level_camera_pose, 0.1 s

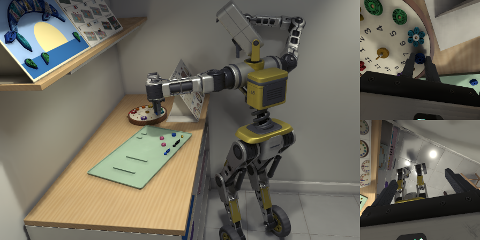R 372 521 1932, 0 100 0, 90 0 43, 110. L -189 766 1703, 0 100 0, 69 0 -72, 23. Base. Camera 823, -3 44 90, 100 7 0
R593630733500600500590500543110 L453692676500600500569500428023 B500500500

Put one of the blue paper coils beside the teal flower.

L453692676500600500569500428021
